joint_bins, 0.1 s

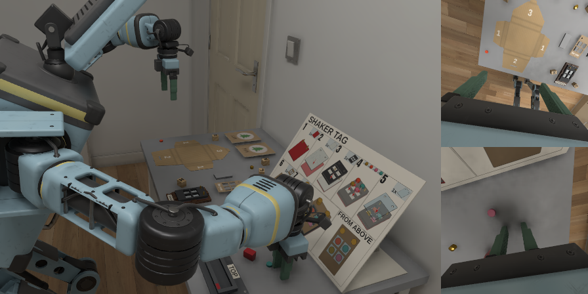R joints 114 61 -92 86 88 -81 29, 549 -425 14, 1 1 -100, -6 -100 -1, 28. L joints 152 49 -99 106 -66 98 -122, 467 243 256, 0 0 -100, 0 -100 0, 110. Torso joints 357. Base. Camera 157 -934 622, 36 83 -43, 92 -39 4

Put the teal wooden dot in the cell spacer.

129 128 128 128 128 127 128 64 128 128 128 128 128 128 128 255 128 128 128 128
